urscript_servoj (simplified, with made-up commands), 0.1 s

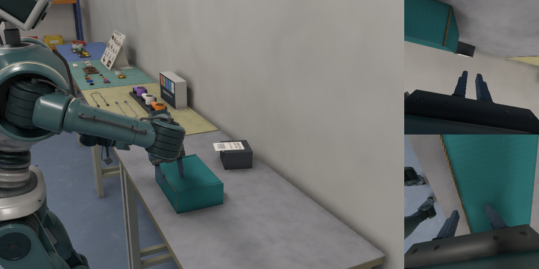R joints 71 20 -95 97 -117 79 -8, 434 -28 84, 15 0 -99, 99 -1 15, 60. L joints 34 55 -91 128 -43 -79 103, 412 194 132, 96 2 -27, -2 100 -1, 20. Torso joints 466. Base. Camera 72 -1180 706, 35 86 -36, 92 -38 -1
right: servoj([1.2443, 0.3471, -1.6640, 1.6939, -2.0492, 1.3833, -0.1440])
right: rq_move(117)
left: servoj([0.5876, 0.9594, -1.5903, 2.2357, -0.7444, -1.3769, 1.7933])
left: rq_move(209)
set_torso([0.466])
set_base([0.000, 0.000, 0.0000])

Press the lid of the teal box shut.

right: servoj([1.2549, 0.3509, -1.6546, 1.6997, -2.0247, 1.3962, -0.1506])
left: servoj([0.6120, 0.9665, -1.5823, 2.2345, -0.6835, -1.3433, 1.7597])
set_base([0.000, 0.000, 0.0001])
